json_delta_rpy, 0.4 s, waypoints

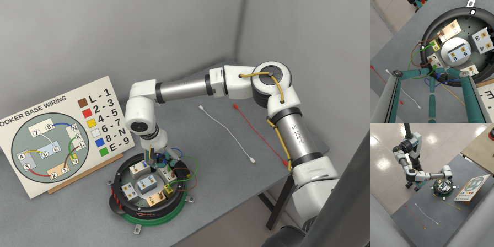R 546 -87 134, -1 -26 -96, 88 46 -13, 20, tips 0 -16 200, 14 8 199, -14 8 199. Base. Camera -43 218 1127, 54 -34 -77, -52 -85 1

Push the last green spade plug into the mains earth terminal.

{"arm": {"position": {"x": 22.7, "y": 0.1, "z": 45.8}, "rotation": {"roll": 0.1, "pitch": 0.0, "yaw": 2.0}, "grip": 0.13, "thumb": {"thumb_x": 0.0, "thumb_y": -2.0, "thumb_z": 0.0}, "index": {"index_x": 2.0, "index_y": 1.0, "index_z": 0.0}, "middle": {"middle_x": -0.1, "middle_y": 0.2, "middle_z": 0.0}}, "base": {"forward": 0.0, "left": 0.1, "turn_left": 0.0}}
